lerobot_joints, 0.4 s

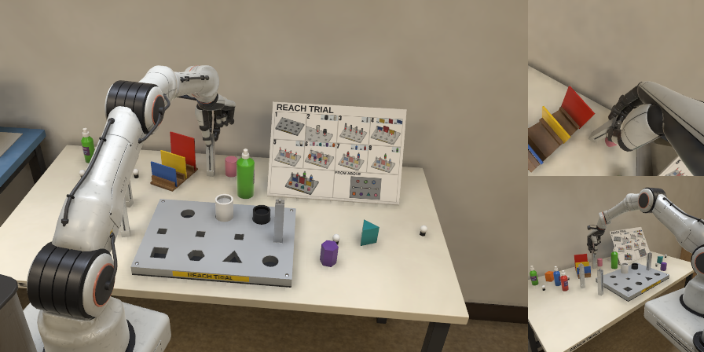R joints -5 53 57 -8 37 -12, 896 98 905, 1 0 -100, 99 11 1, 17, tips 22 48 176, 34 87 178, 9 87 178, -14 58 85, -30 58 76. Torso joints 505. Base. Camera -450 -491 1736, 80 24 -56, 30 -95 2
{"j1.pos": -4.9, "j2.pos": 53.3, "j3.pos": 57.5, "j4.pos": -7.5, "j5.pos": 36.8, "j6.pos": -12.2, "grip.pos": 13, "thumb_x.pos": 21.9, "thumb_y.pos": 48.4, "thumb_z.pos": 176.5, "index_x.pos": 33.5, "index_y.pos": 87.1, "index_z.pos": 177.7, "middle_x.pos": 9.4, "middle_y.pos": 86.9, "middle_z.pos": 178.1, "ring_x.pos": -13.6, "ring_y.pos": 58.1, "ring_z.pos": 84.6, "little_x.pos": -30.1, "little_y.pos": 57.7, "little_z.pos": 76.4, "t1.pos": 505.0, "forward.pos": 0.0, "left.pos": 0.0, "turn_left.pos": 0.0}

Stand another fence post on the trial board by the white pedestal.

{"j1.pos": -5.3, "j2.pos": 44.5, "j3.pos": 68.8, "j4.pos": -13.1, "j5.pos": 33.9, "j6.pos": -1.8, "grip.pos": 2, "thumb_x.pos": 25.6, "thumb_y.pos": 82.1, "thumb_z.pos": 163.4, "index_x.pos": 30.9, "index_y.pos": 71.9, "index_z.pos": 171.8, "middle_x.pos": 8.1, "middle_y.pos": 68.9, "middle_z.pos": 170.1, "ring_x.pos": -14.6, "ring_y.pos": 59.1, "ring_z.pos": 80.6, "little_x.pos": -30.1, "little_y.pos": 58.7, "little_z.pos": 73.4, "t1.pos": 505.1, "forward.pos": 0.1, "left.pos": -0.1, "turn_left.pos": 0.0}
